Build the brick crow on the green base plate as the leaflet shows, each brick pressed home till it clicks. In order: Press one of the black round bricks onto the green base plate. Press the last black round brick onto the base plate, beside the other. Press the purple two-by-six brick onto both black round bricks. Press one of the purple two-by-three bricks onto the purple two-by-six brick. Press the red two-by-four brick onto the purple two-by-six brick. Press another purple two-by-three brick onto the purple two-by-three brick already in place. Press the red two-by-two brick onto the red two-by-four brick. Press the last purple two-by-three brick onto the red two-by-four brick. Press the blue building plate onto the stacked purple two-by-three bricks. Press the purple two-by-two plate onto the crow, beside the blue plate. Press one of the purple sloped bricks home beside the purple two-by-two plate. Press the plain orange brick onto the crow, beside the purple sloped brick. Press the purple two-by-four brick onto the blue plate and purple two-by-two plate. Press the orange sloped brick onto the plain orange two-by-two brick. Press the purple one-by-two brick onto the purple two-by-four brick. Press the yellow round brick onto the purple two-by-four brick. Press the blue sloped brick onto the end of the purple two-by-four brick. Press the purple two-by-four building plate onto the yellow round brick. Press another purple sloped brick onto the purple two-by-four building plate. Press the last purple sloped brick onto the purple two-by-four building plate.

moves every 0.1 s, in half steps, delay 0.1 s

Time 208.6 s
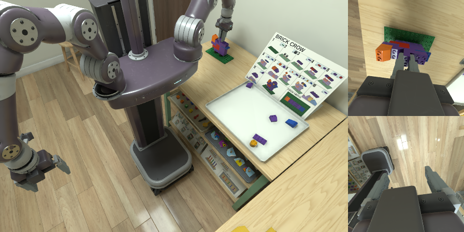C553 R395659305499600499417499444094e416550346 L579687551500600500562500422015e551588503

hold
L500504500
L500500500
L500498500
hold
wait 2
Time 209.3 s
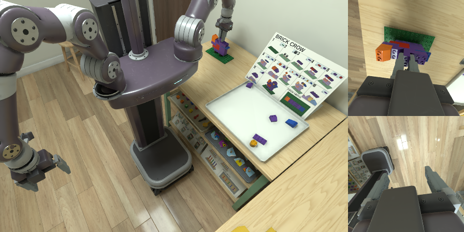C553 R395659305499600499417499444094e416550346 L579687551500600500562500422015e551588503

L500498497500500500512
hold
hold
hold
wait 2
L500476497500500500517
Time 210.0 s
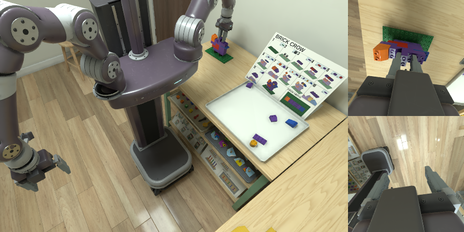C553 R395659305499600499417499444094e416550346 L579687551500600500562500422027e551588503

L499456490
L503454461
L507468428500502500500
L510482404
L511494393
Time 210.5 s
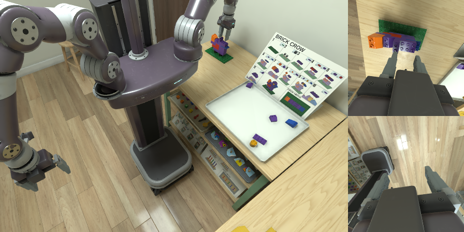C553 R395659305499600499417499444094e416550346 L580679541500600501562500421044e551577498

L510504389498502501500
L510510389
L510512389
L510512389
L510512389497502500500
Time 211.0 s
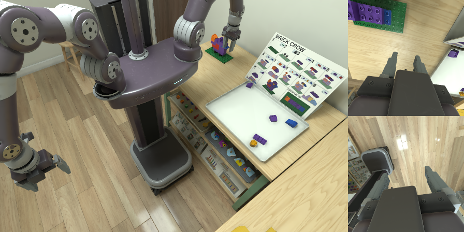C553 R395659305499600499417499444094e416550346 L582681512500600501561501421044e555567484

L511512390
L511512390500502500500
L511512390500502500500
L510512389
L511512390497502500500
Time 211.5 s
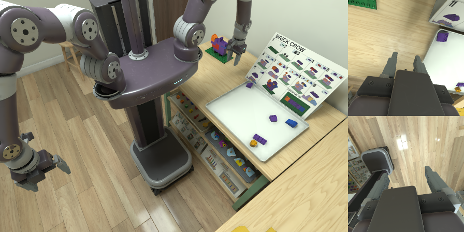C553 R395659305499600499417499444094e416550346 L585684484500600501560501420044e561563470

L509512392
L509514392497502500500
L508516390
L511516390499502498500
L511518390
